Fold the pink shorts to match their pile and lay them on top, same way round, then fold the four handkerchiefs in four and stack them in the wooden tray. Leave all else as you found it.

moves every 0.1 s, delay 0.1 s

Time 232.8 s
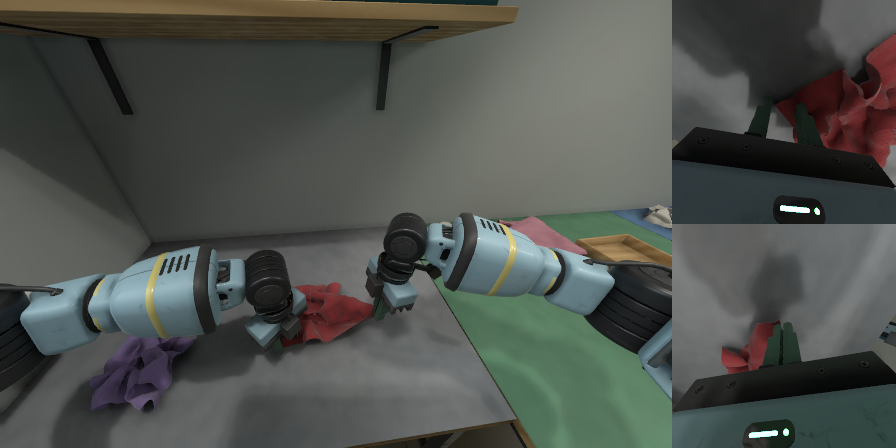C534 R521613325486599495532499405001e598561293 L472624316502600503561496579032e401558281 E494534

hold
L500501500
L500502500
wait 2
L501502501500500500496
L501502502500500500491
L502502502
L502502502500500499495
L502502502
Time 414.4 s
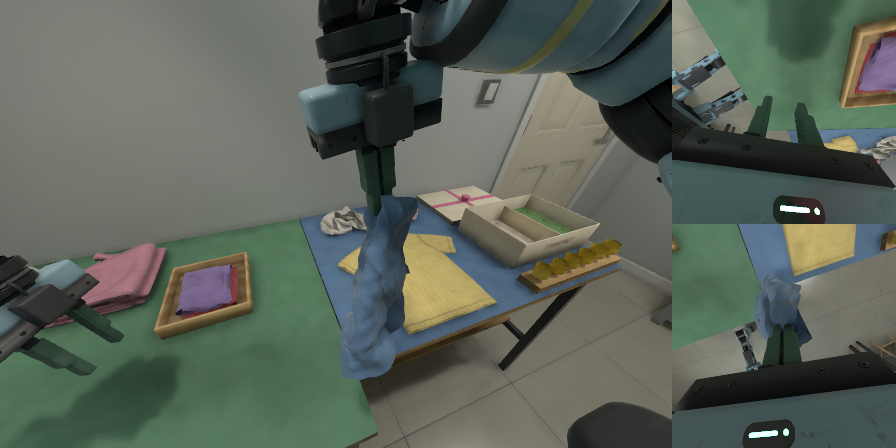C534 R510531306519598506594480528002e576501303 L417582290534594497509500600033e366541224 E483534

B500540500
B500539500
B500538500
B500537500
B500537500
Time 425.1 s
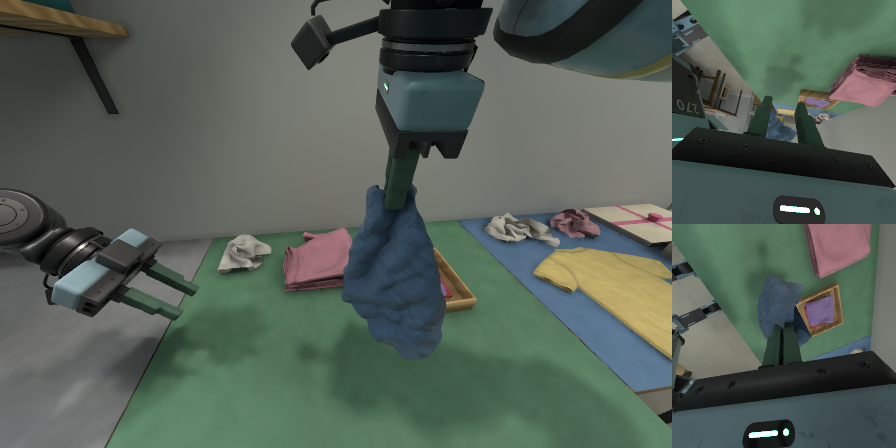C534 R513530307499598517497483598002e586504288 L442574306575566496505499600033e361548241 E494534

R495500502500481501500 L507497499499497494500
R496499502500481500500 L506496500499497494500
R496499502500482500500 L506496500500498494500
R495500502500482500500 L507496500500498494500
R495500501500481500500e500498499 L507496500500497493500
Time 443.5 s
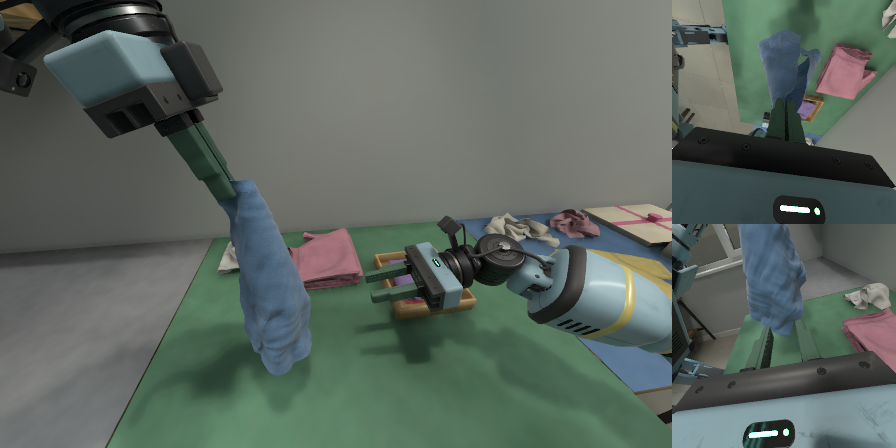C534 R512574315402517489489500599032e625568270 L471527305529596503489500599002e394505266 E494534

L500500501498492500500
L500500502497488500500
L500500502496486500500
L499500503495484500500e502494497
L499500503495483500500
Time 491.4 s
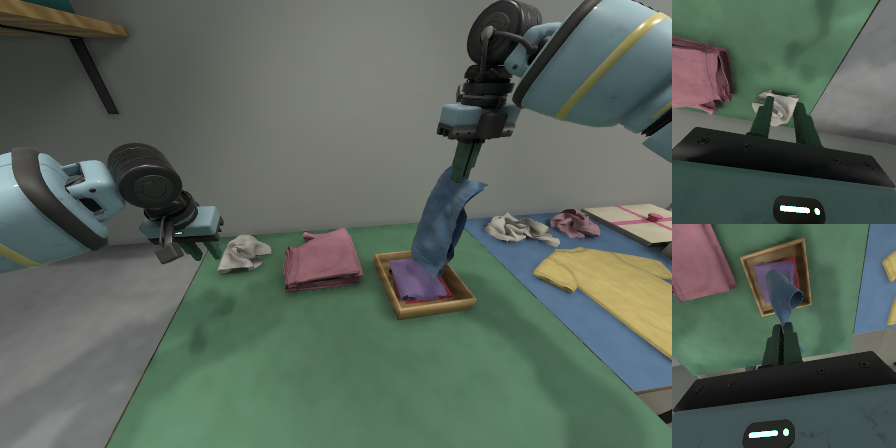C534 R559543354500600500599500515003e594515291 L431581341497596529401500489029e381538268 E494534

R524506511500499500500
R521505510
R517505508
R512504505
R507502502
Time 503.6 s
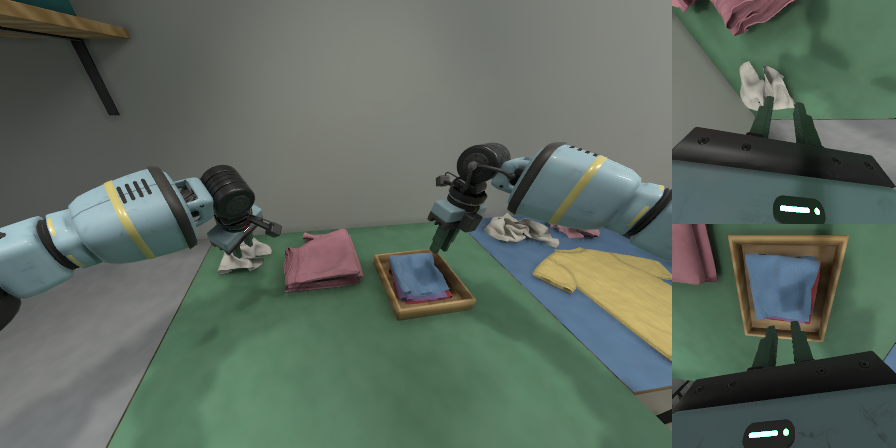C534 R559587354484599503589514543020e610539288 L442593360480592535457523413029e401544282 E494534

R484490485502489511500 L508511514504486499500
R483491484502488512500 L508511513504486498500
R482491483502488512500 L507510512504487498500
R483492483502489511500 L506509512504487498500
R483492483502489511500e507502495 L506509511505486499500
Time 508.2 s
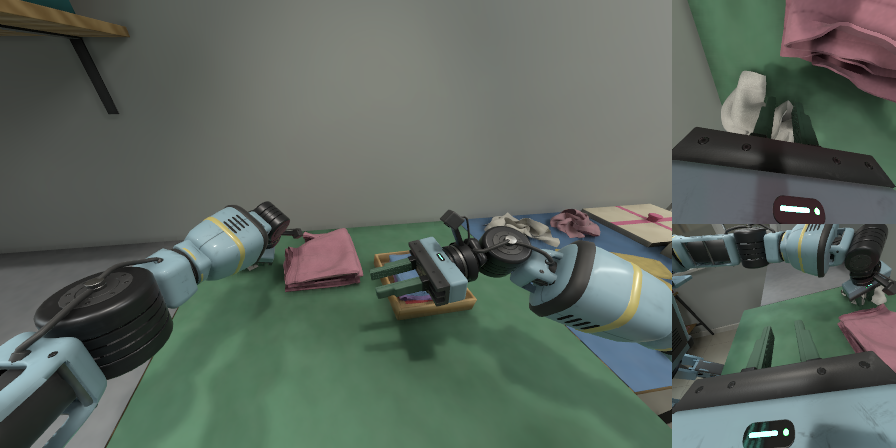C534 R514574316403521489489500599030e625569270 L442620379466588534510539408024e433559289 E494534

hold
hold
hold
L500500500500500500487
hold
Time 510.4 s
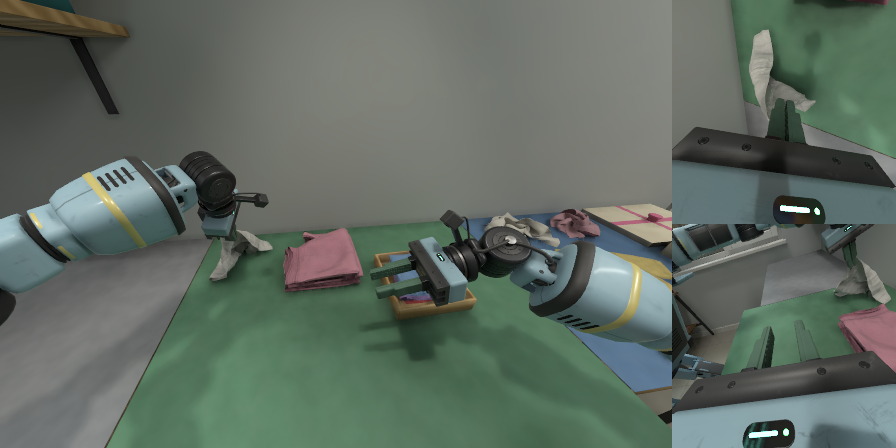C534 R514574316403521489489500599030e625569270 L433586366484592537500537407002e399544281 E494534

R500500500 L495469484499505498500
L497469484498504498500
L500469484498505498500
L502469484498505499500e492483493
L502470483498506500500
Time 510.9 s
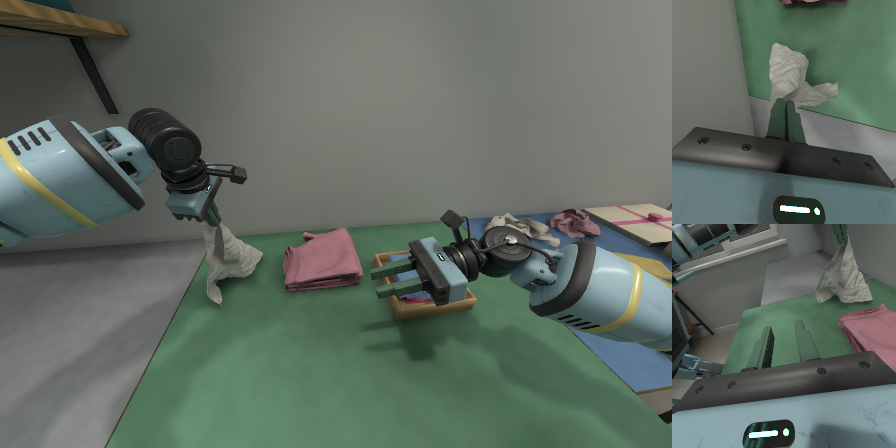C534 R514573316403521489489500599030e625569270 L431569357491593536493535407002e392537276 E494534

L503469482497506500500
L503469481497506500500
L504470481497506501500
L504471480497507501500
L505471479497507500500
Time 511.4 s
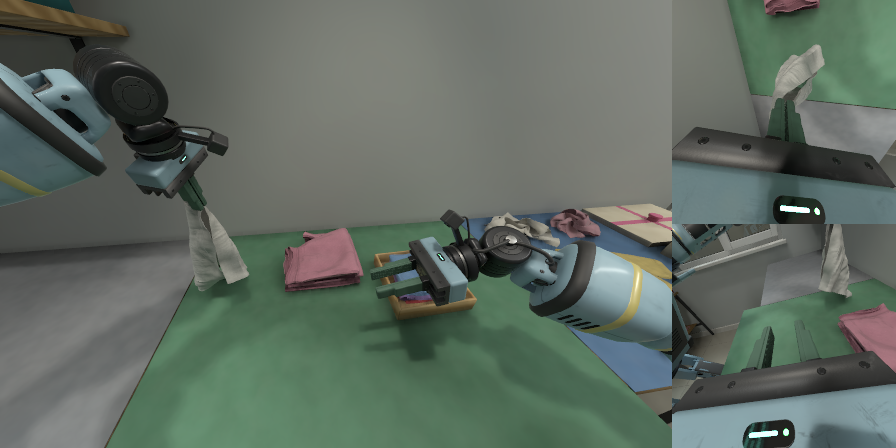C534 R514573316403521489489500599030e625569270 L433552347494594532482531407002e389529273 E494534

L504472479497506500500
L506474479496506500500e500481494
L509475478495507500500e501475492
L513475476493508499500e504471491
L517476476493508499500e507476494
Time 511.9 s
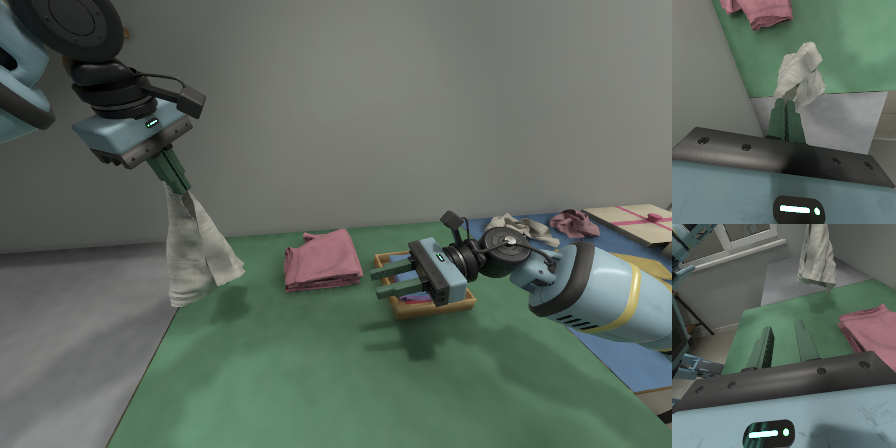C534 R514574317403521489489500599030e625569270 L436538335498597526470524408002e389520270 E494534

L521477477493508499500e511482499
L524481477493508499500
L525486478493509498500
L526491480493509498500e511487500
L527495482494509499500e512486500
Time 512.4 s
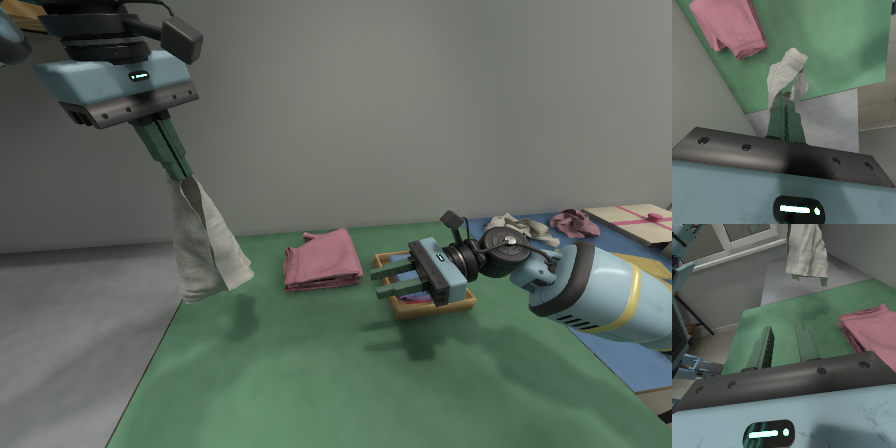C534 R514574317403521489489500599030e625569270 L448528322504599513456513411002e394511269 E494534

L530496483495510499500e514492504
L530498485495510498500e515496507
L528499488495508498500
L524499491496506499500
L518500493497505499500
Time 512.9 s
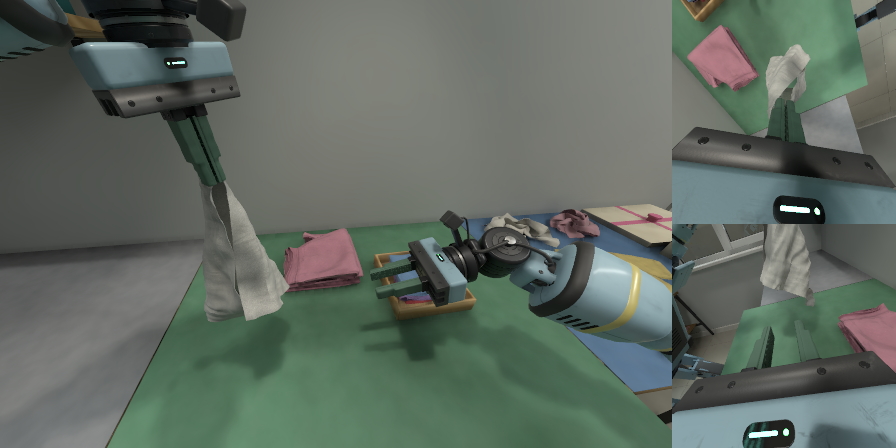C534 R514574317403521489489500599030e625569270 L464527314507600503442507419002e402506272 E494534

L510500496
hold
hold
hold
hold
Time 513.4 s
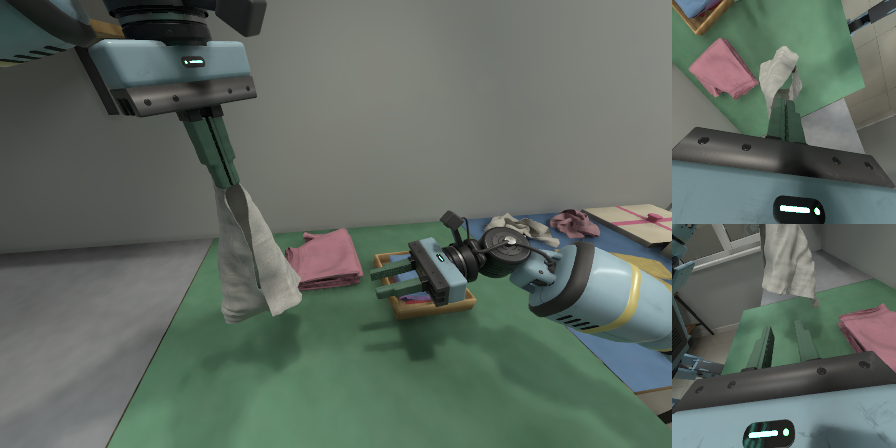C534 R514574317403521489489500599030e625569270 L467527312508600501439506421002e405506273 E494534

hold
hold
hold
hold
hold
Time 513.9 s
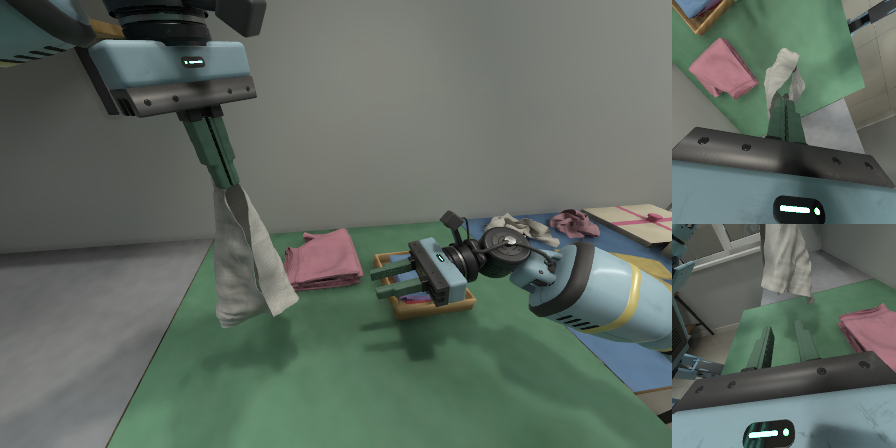C534 R514574317403521489489500599030e625569270 L467527312508600501439506421002e405506273 E494534

hold
hold
hold
hold
hold
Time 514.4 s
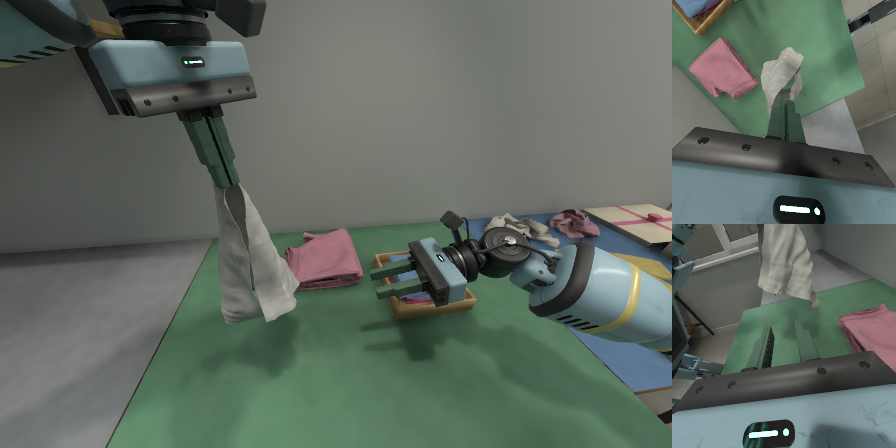C534 R514574317403521489489500599030e625569270 L467527312508600501439506421002e405506273 E494534

hold
hold
hold
hold
hold
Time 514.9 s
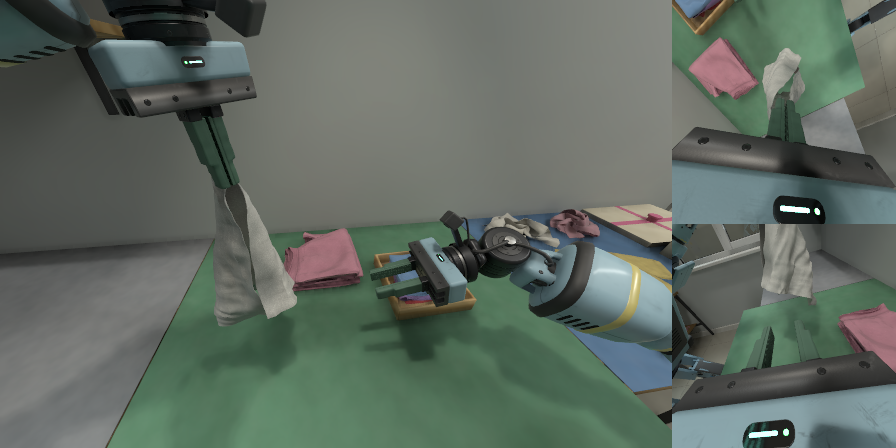C534 R514574317403521489489500599030e625569270 L467527312508600501439506421002e405506273 E494534

hold
hold
hold
hold
hold
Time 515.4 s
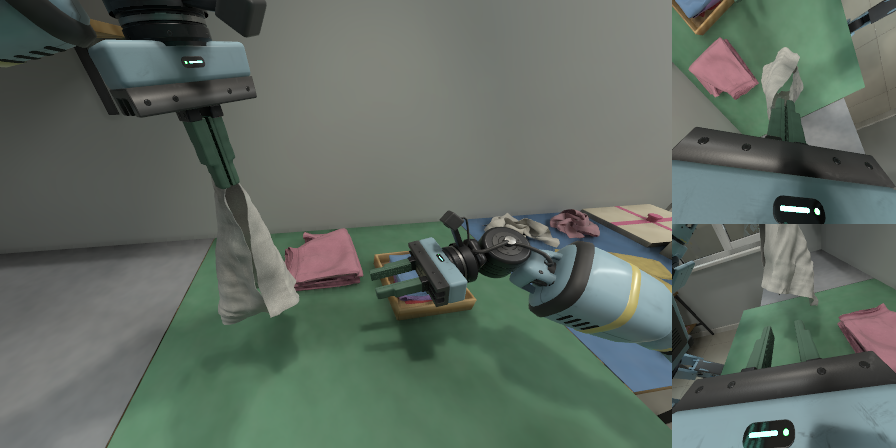C534 R514574317403521489489500599030e625569270 L467527312508600501439506421002e405506273 E494534

hold
hold
hold
hold
hold
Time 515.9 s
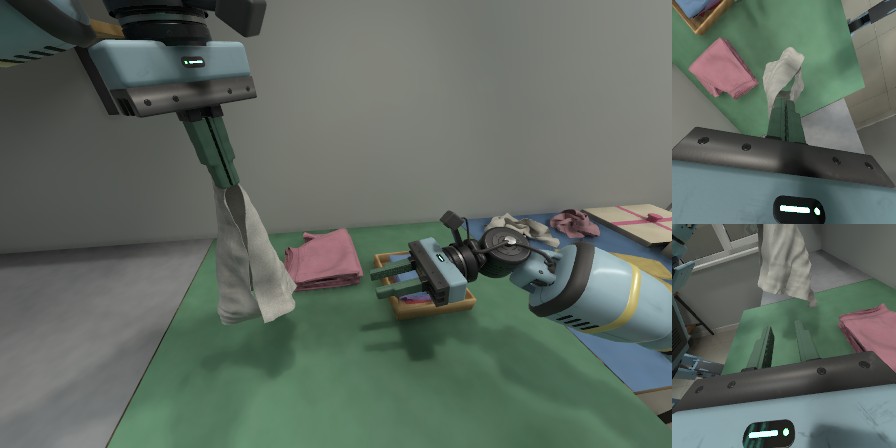C534 R514574317403521489489500599030e625569270 L467527312508600501439506421002e405506273 E494534

hold
hold
hold
hold
hold
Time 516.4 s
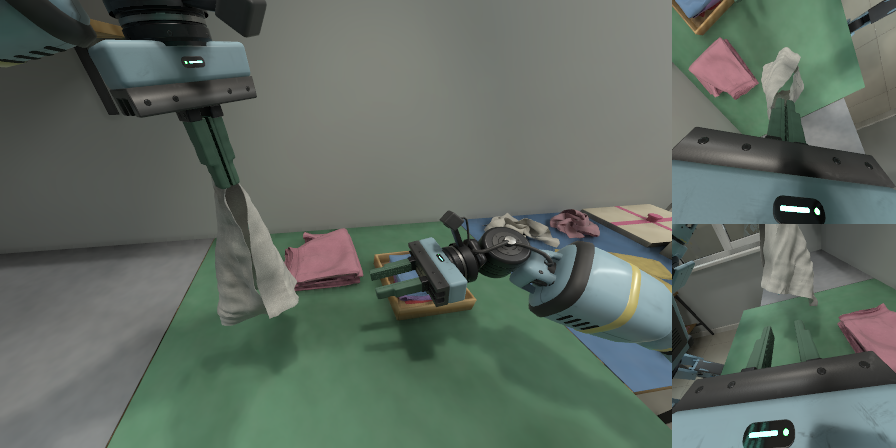C534 R514574317403521489489500599030e625569270 L467527312508600501439506421002e405506273 E494534

hold
hold
hold
hold
hold
hold
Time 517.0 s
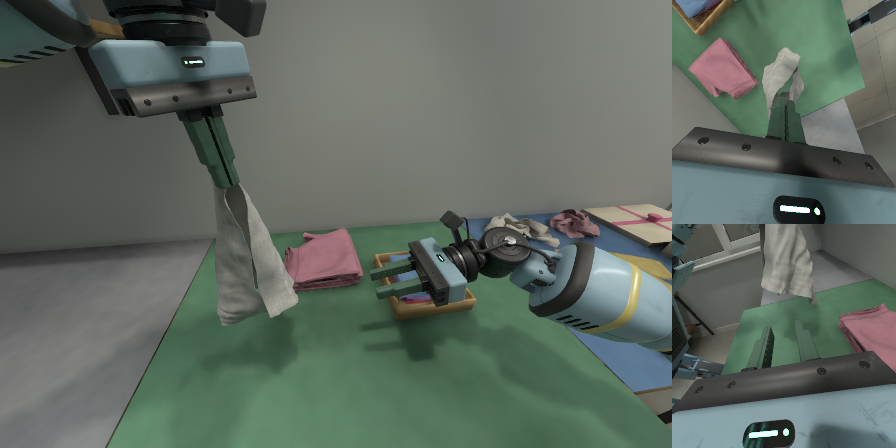C534 R514574317403521489489500599030e625569270 L467527312508600501439506421002e405506273 E494534

hold
hold
hold
hold
hold
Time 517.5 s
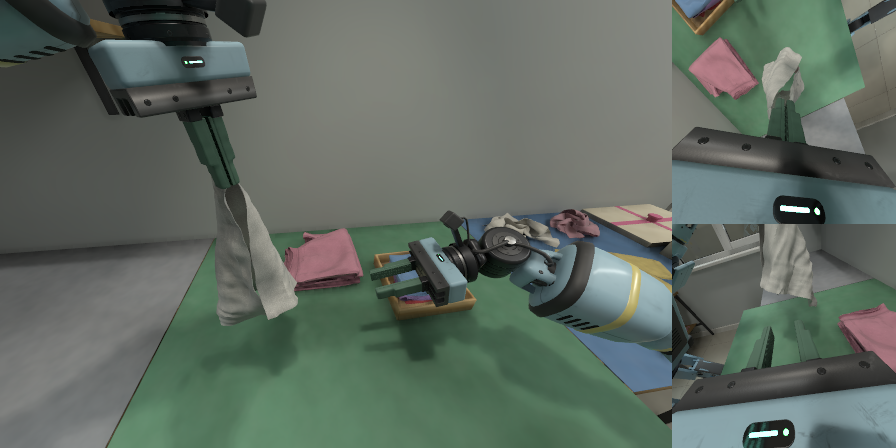C534 R514574317403521489489500599030e625569270 L467527312508600501439506421002e405506273 E494534

hold
hold
hold
hold
hold
hold
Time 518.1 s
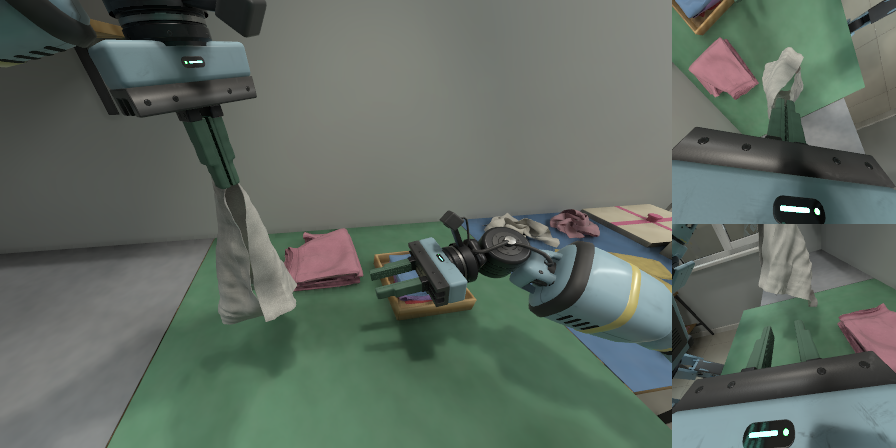C534 R514574317403521489489500599030e625569270 L467527312508600501439506421002e405506273 E494534

hold
hold
hold
hold
hold
hold
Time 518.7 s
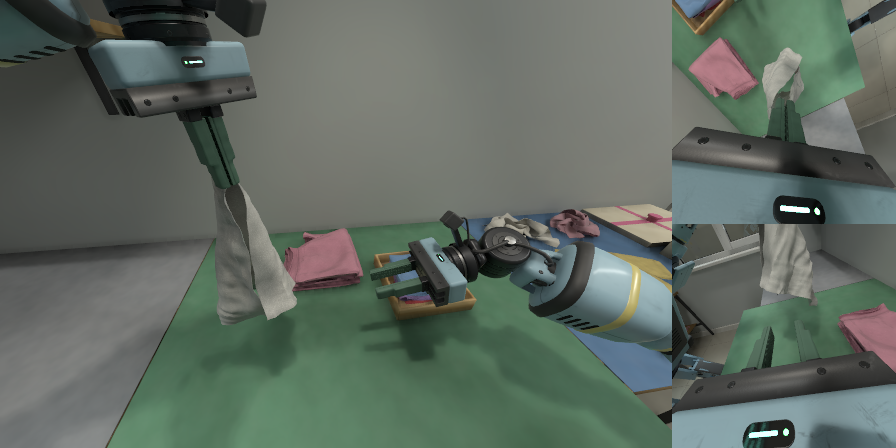C534 R514574317403521489489500599030e625569270 L467527312508600501439506421002e405506273 E494534

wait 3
L500500501500498500500
L501500503499495499500
L501500504498492498500
L501500505498489497500
L501500506498488497500
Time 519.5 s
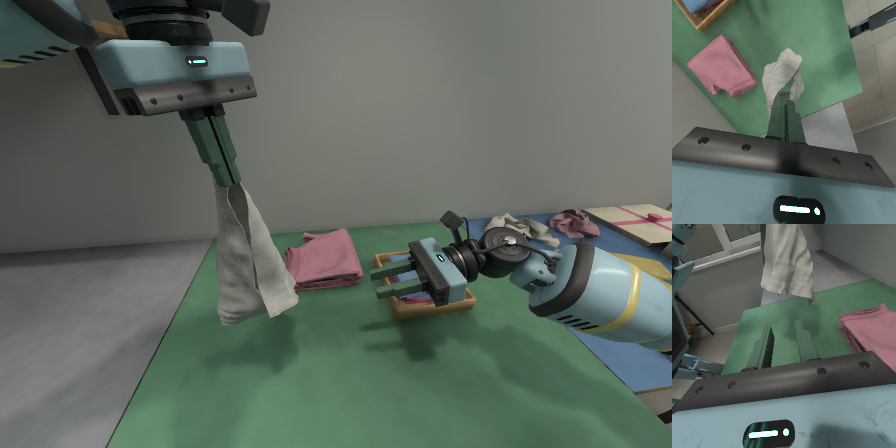C534 R514574317403521489489500599030e625569270 L467527313510600500445505417002e405506273 E494534

L501500506498487496500
L502501506498486496500
L502501506498486496500
L502501506497487497500
L501500505497487497500
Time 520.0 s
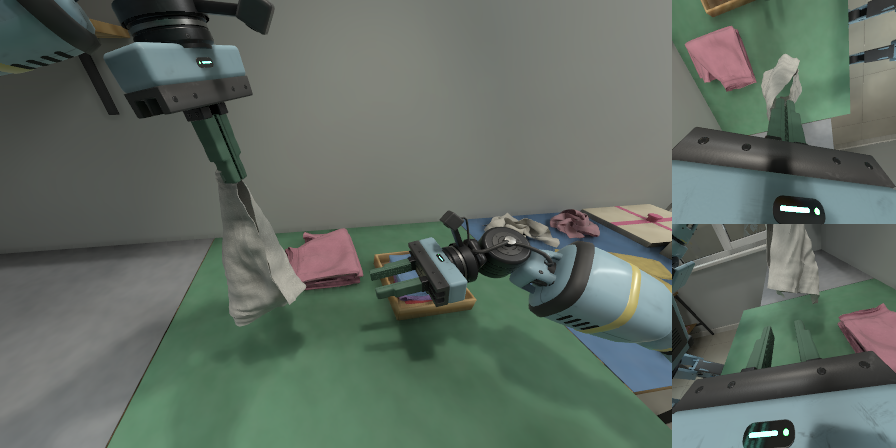C534 R514574317403521489489500599030e625569270 L468527317516599499468505405002e405507274 E494534

L502500505498487496500
L501500505498486496500e497498497
L501501505498486496500
L502500505498487496500
L502500506499487496500
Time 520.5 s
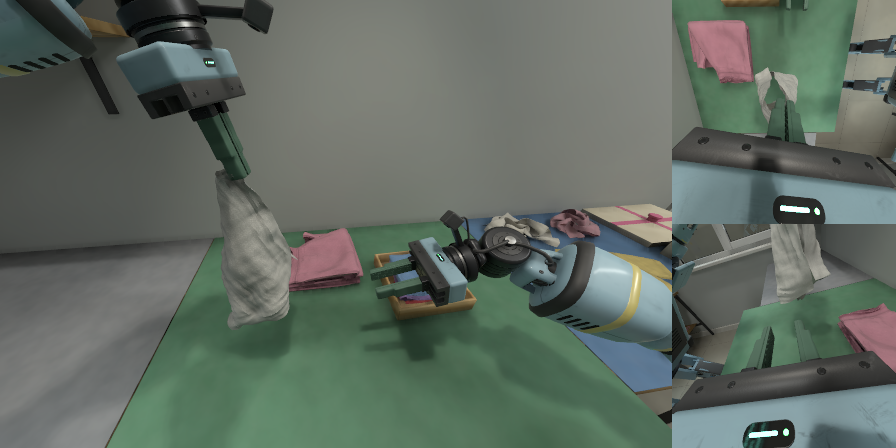C534 R514574316403521489489500599030e625569270 L469527319523597500493501400002e404507273 E494534

L502501506501487496500
L502501506502487495500
L502500506502487495500
L502500506502487495500
L501501506502487495500
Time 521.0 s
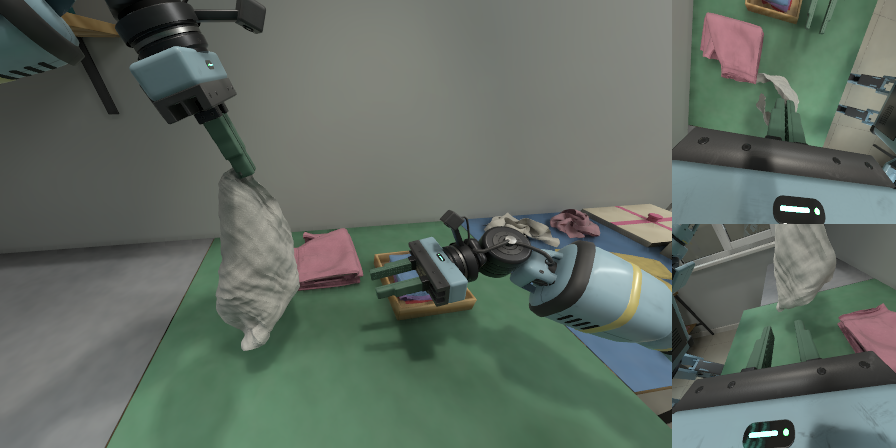C534 R514574317403521489489500599030e625569270 L470527323531595507517502402002e401508272 E494534

L501501505502487495500
L502500505501487494500
L502500506502487494500e493496494
L502501505502487495500e494482485
L502500504501488496500e498467476
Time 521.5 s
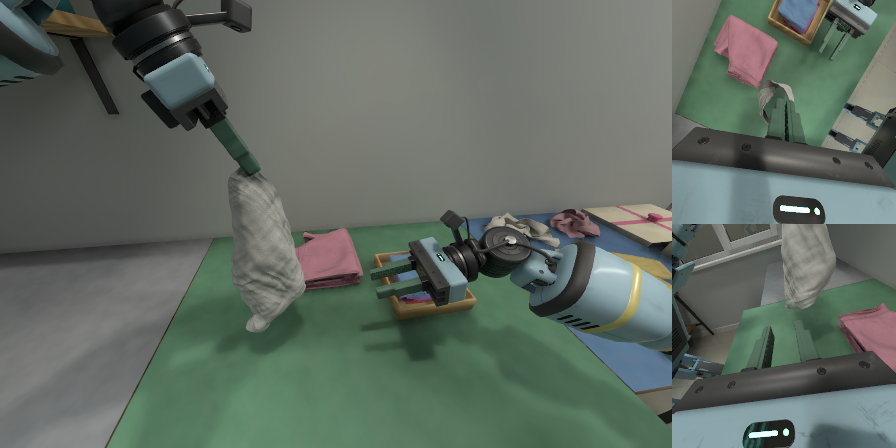C534 R514574316403521489489500599030e625569270 L471527326537591518541502409002e396508269 E494534

L502500503501490496500e503462472
L501500503501492496500e505469476
L500500503501493497500e505479483
hold
hold
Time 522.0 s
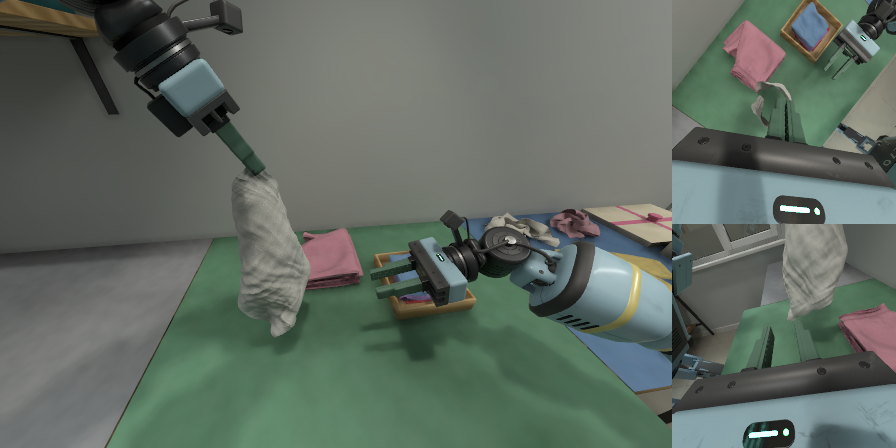C534 R514574316403521489489500599030e625569270 L472527328539588527557500418002e397492258 E494534

hold
hold
hold
hold
hold
